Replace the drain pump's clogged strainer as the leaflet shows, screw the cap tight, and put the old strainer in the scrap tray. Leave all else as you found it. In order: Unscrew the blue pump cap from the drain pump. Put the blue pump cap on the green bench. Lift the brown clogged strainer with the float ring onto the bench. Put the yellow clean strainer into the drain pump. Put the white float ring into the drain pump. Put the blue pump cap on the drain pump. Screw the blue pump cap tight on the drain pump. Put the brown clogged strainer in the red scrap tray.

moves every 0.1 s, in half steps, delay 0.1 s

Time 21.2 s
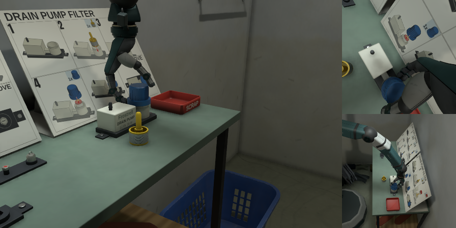C520 R479560450554580474428560535074t516502625i521591625m504591625e514435415

R510500510500608500500
R511500509500608500500
R512500508500606500500
R514500506500606500500
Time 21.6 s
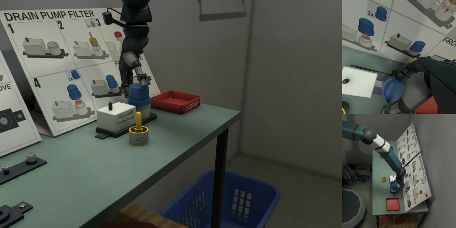C520 R480560451521580443473560575073t516503625i521590625m504590625e517432418

R515500502500604500500
R514500498500604500500
R513500496500602500500
R512500495500600500500
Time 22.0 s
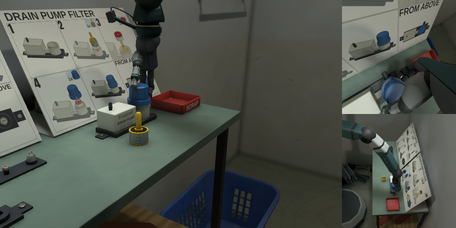C520 R481560452476580445532560573073t516503625i521590625m504590625e519427419

R512500492500600500500
R510500490500598500500
R507500490500596500500
R506500489500592500500
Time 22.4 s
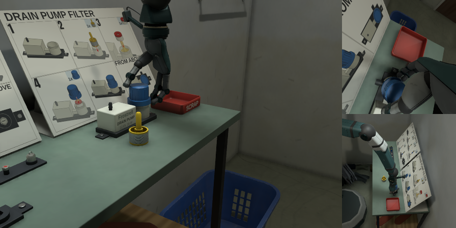C520 R482560451446580474572560535073t516503625i521590625m504590625e518423418

R503500489500578500500
R502500490500558500500
R502500496500532500500
hold
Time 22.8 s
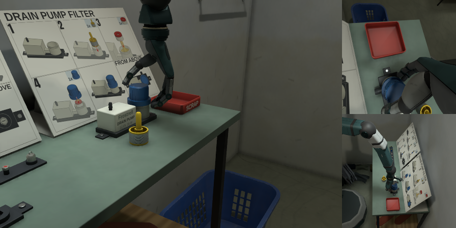C520 R483560450440580503580560496073t516503625i521590625m504590625e517422417

hold
hold
Rt500503500i500494500m500495500
hold
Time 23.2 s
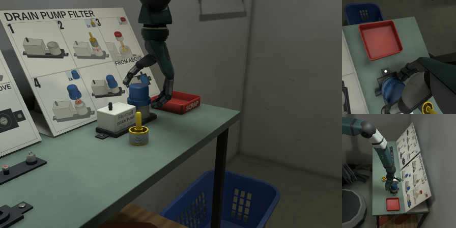C520 R483560451440580504580560495071t516503625i521589625m504589625e517422417

Rt499503500i500494500m500495500
Rt499503500i500500501m500495500
Rt500503500i500501500m501500500
R497500500t500503500m500501500
Rt500505500i500495500m500497499
Rt500504500
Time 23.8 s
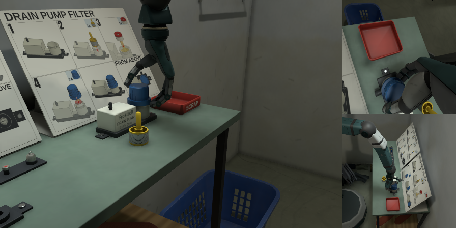C520 R483560450440580504580560495065t515507625i521587625m504587626e517422417

R500500503500490500500t500504500i500494500m500495499
R498500504500470500500
R497500508500446500500
R495500510500424500500
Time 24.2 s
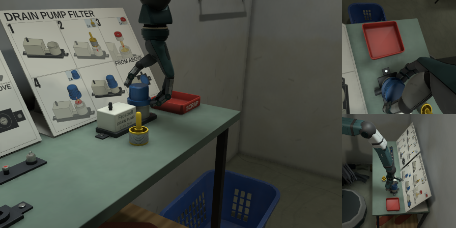C520 R483560451440580495580560506063t516508625i521586625m504585625e517422418

R492498512500410500500t499505500
R491498511500404500500
R490498510501402501500t499507500i499494500m501496500
R487500507501400501500
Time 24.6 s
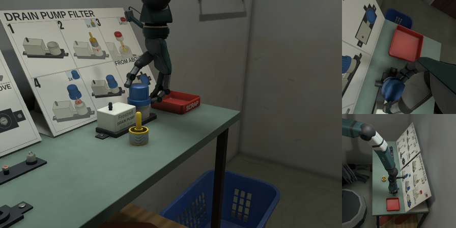C520 R482560452455580460560560552063t515508625i521585625m503585625e519425419

R486498505500398500500
R486498502500398500500
R486498500500396500500m500495500
R486498497500396500500
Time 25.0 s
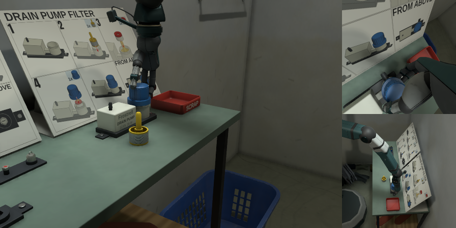C520 R481560452493580440510560579062t515508625i521585625m504585625e518430419

R486498494500394500500
R489498491500394500500
R490498490500392500500
R492498488500392500500
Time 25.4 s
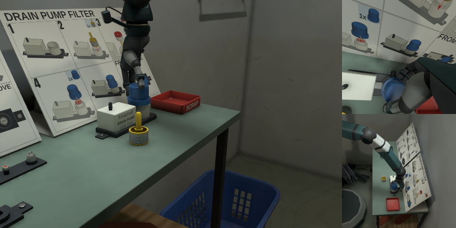C520 R479560451536580451453560564062t516508625i521585625m503585626e515434416

R495498486500392500500
R498498486500392500500
R499498487500402500500
R502498490500422500500
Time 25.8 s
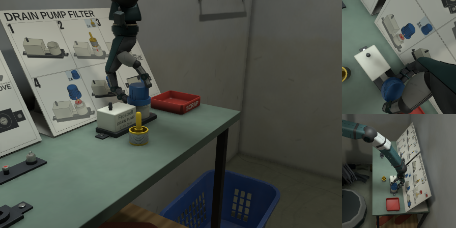C520 R479560450559580490421560513061t516508625i521585625m503584626e512433413

R502498493500448500500t497507500i500494500
R501498499499476499500
hold
hold
